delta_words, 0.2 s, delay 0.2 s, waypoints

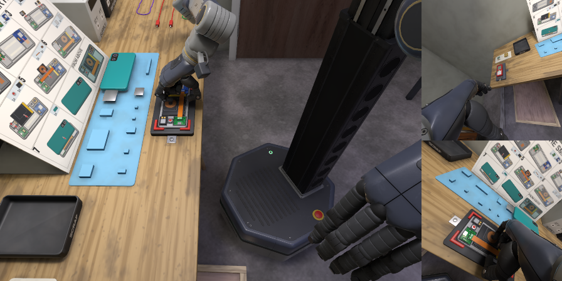R -82 544 530, 11 99 0, -99 11 3, 22, tips 16 21 106, 17 73 108, 7 44 74, -10 41 65, -22 39 60. L 167 304 117, 0 100 0, 89 0 45, 96, tips 15 12 123, 21 -106 124, 4 -106 125, -13 -107 122, -28 -104 102. Base. Camera 1420, -1 81 59, 100 1 0

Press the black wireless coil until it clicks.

R left 1 down 6 tipaway 0 open 1t500500500i500499500m500500500r500500500l501500499 L right 0 tipaway 0 B500500500
